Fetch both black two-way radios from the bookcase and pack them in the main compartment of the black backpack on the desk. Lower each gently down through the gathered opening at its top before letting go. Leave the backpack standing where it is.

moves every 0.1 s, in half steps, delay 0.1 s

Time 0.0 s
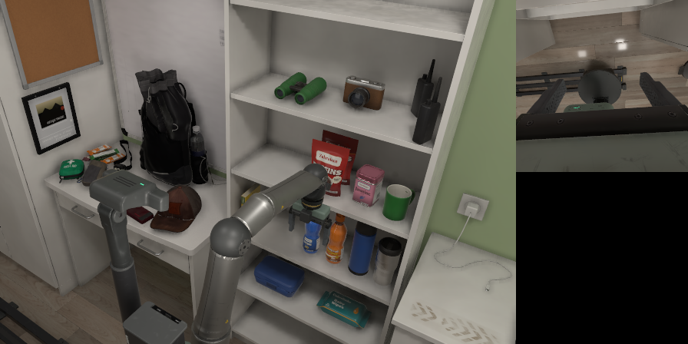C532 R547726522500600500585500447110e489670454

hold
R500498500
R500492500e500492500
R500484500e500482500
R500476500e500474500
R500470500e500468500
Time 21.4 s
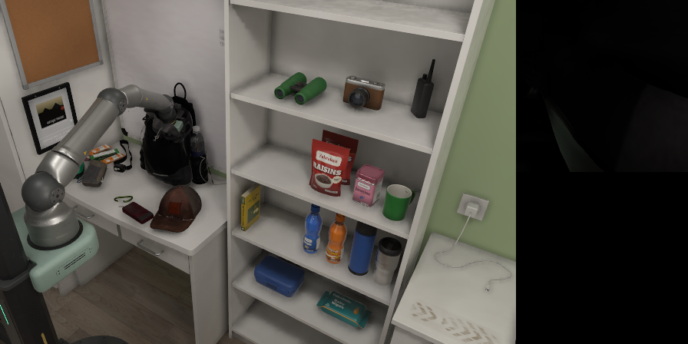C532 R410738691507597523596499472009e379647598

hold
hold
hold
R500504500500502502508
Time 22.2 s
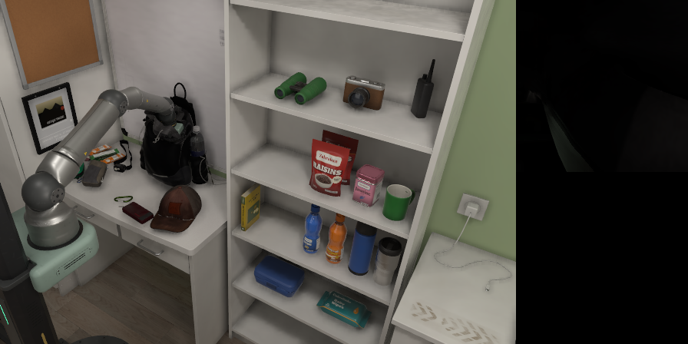C532 R410741691508597523596499471029e379648599

R498468500
R496444502
R492426506504500502500
R487418511
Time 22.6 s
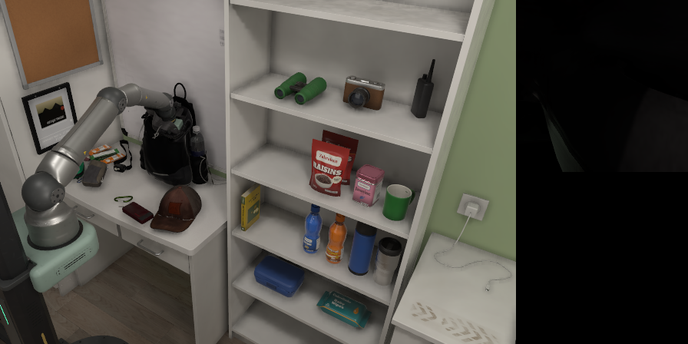C532 R410733691507597523596499471029e378644598

R483416513504502500500
R479416517506502500500
R479416515506500500500
R481416515504500500500
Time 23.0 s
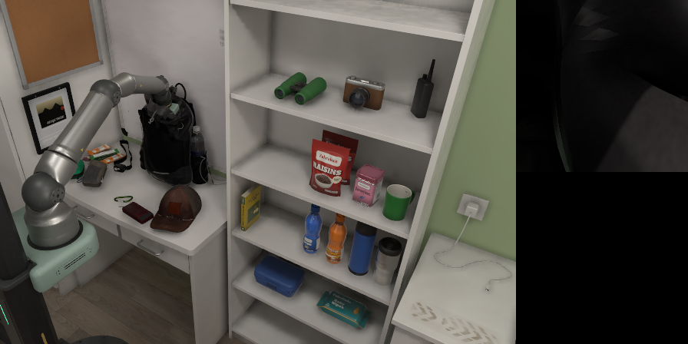C532 R406715694508596526596500471029e375637595

R483416515504500500500
R487416511506500498500
R490414509506500498500
R492412506506500498500
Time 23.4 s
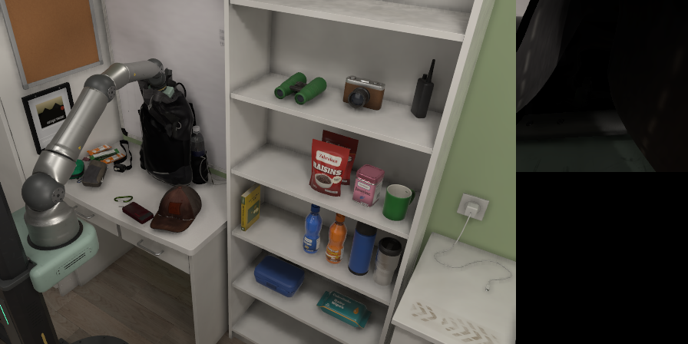C532 R403696697509595530596501470029e372632593

R496414504508500498500
R498410496510500497500
R496408492510500497500
R495406488510500497500
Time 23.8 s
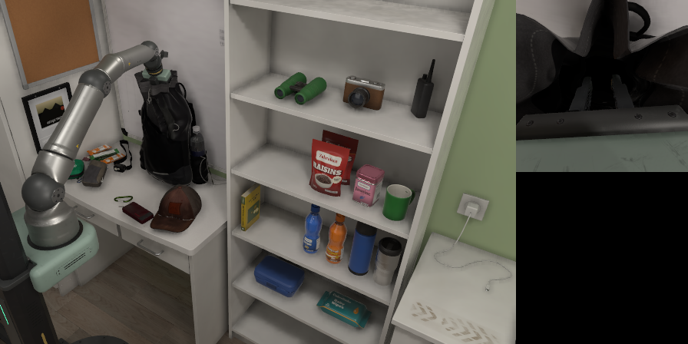C532 R402677697511593536596500470029e370626589

R495404484512498497500
R495402478514498497500
R496404472514500495504
R508414460514504495500
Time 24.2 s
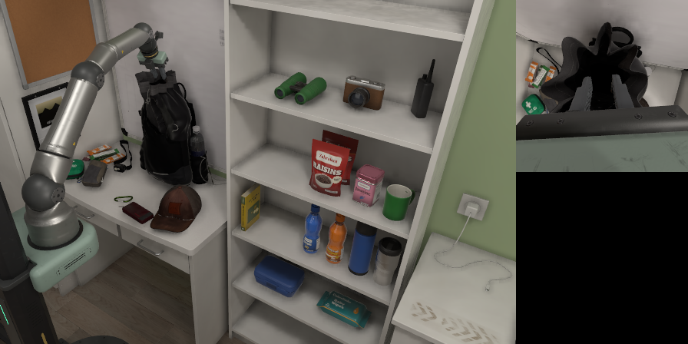C532 R400655693512589544596501471029e368617582

R523426443514506495505
R536440426514508495500
R542454420516510495504
R546458417516510493500
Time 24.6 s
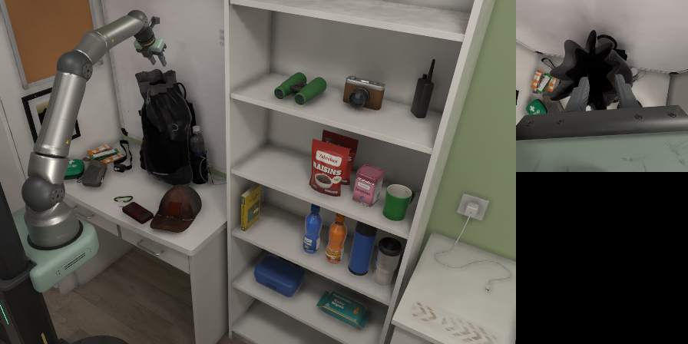C532 R405639681518583553595501467038e365604566

R548454417516512493503
R546452419518514493500
R546450419520514491503
R546448419518514491500
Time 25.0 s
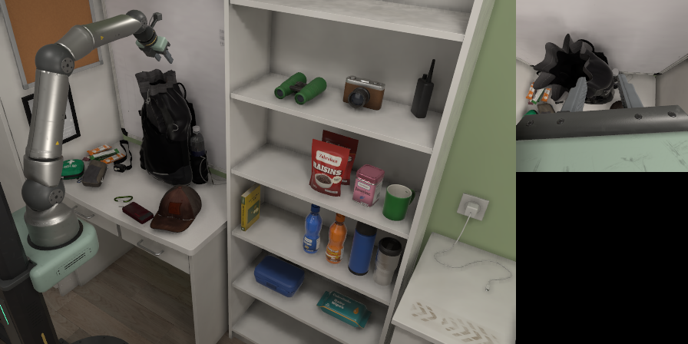C532 R415629663527574561591501459045e360594546

R548448419518514491500
R546450419517514489500
R546448417517514489505
R548448419517514489500
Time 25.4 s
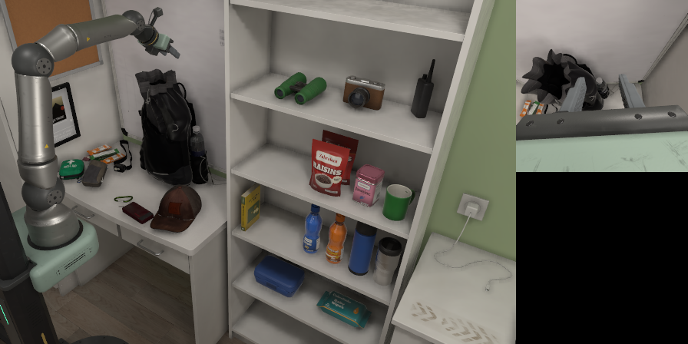C532 R425617645539562568586501450048e354590530

R548448419517516487503
R546448419517516487500
R546448417515514487503
R544450422515512487500
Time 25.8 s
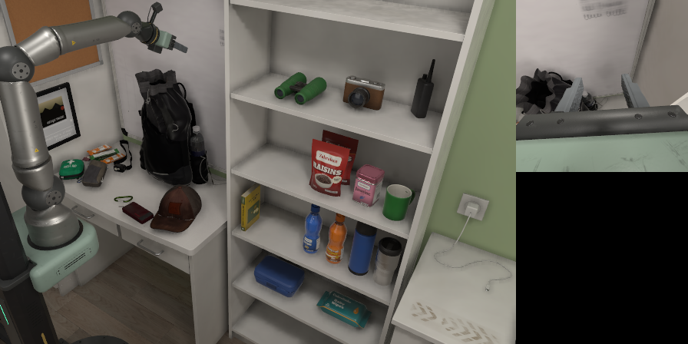C532 R436606627552549570580501440056e347588518

R540454428513512487500
R531464444510510491500
R522478465508508496500
R511490483
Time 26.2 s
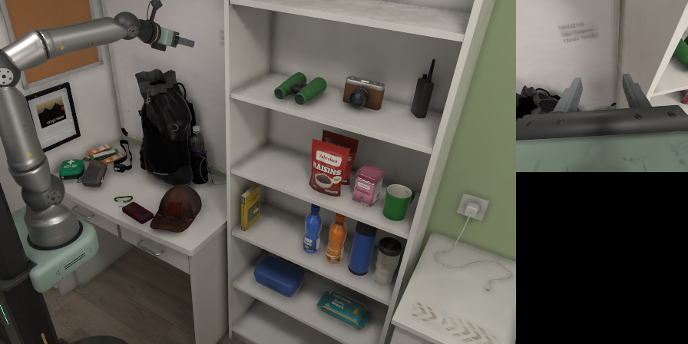C532 R444596612562537570575501434059e342589511

R504496496500502498500
R500500500
hold
hold
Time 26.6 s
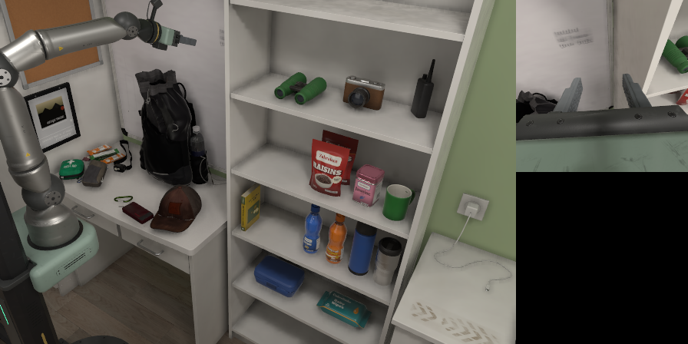C532 R446595610564535569573500432059e341589510

B500497500
R500500502 B500491500
B500483500
B500476500
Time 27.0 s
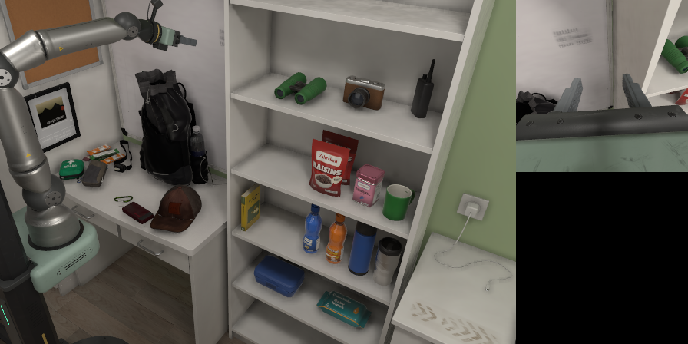C532 R447595609564535569573500432059e343589509

B500470500
B499464500
B499458500
B500453501
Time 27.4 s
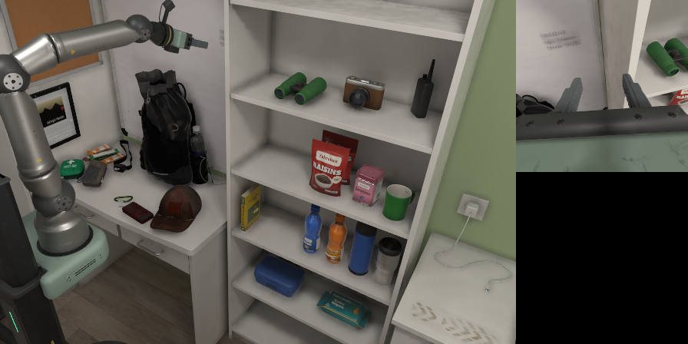C532 R458595602564535569573500432059e354589502

B500448501
B500444500
B499440500
B499436500
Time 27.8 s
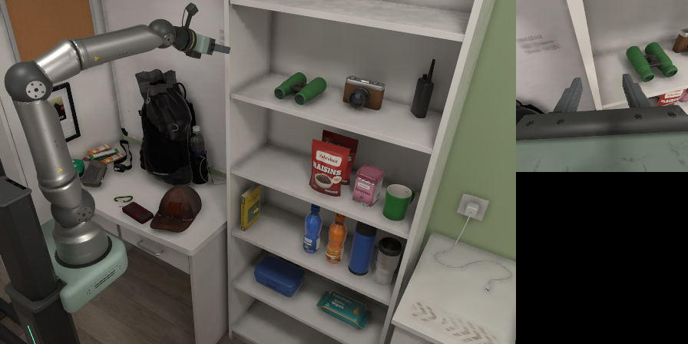C532 R477595590564535569573500432059e373589490

B500433500
B499432500
B499430501
R498498498 B500429501
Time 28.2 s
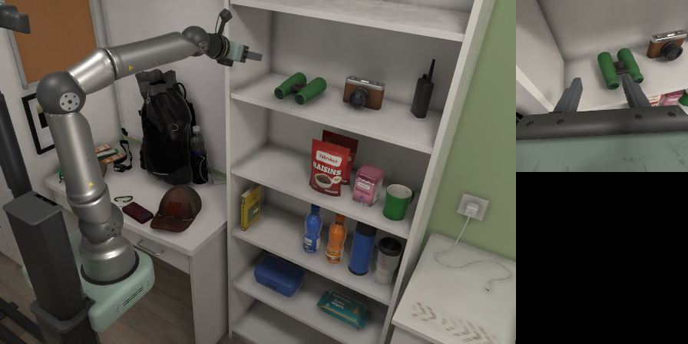C532 R502595574563535569573500432059e398589475

B499428500
B499429500
B500430501
B499432501
